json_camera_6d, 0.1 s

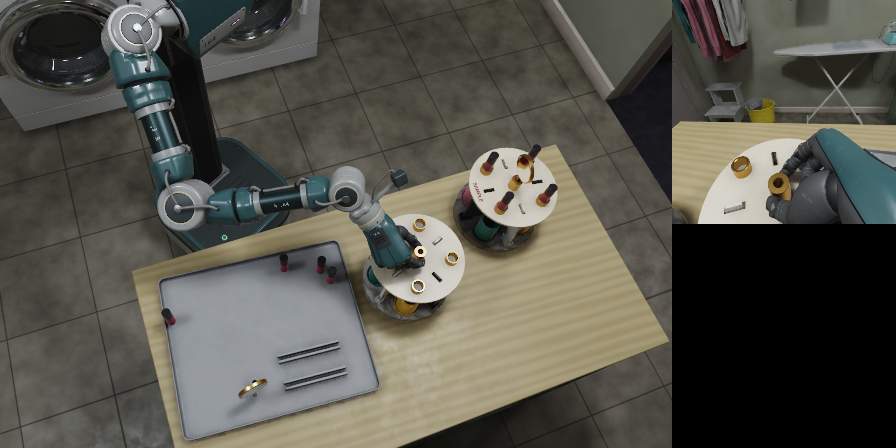R 172 62 1284, 61 22 76, 20 89 -41, 10, tips 17 29 124, 15 63 125, 6 45 63, -10 42 56, -22 41 51. Base. Camera 2175, 7 -41 -91
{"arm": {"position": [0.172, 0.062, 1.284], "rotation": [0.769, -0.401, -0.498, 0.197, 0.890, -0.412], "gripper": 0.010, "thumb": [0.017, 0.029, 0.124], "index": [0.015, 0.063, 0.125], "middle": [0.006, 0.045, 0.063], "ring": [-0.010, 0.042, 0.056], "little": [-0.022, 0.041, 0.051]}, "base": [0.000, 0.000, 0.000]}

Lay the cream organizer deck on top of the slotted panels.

{"arm": {"position": [0.171, 0.062, 1.286], "rotation": [0.772, -0.397, -0.496, 0.196, 0.891, -0.408], "gripper": 0.000, "thumb": [0.017, 0.029, 0.124], "index": [0.015, 0.063, 0.126], "middle": [0.006, 0.045, 0.063], "ring": [-0.010, 0.043, 0.056], "little": [-0.021, 0.041, 0.051]}, "base": [0.000, 0.000, 0.000]}
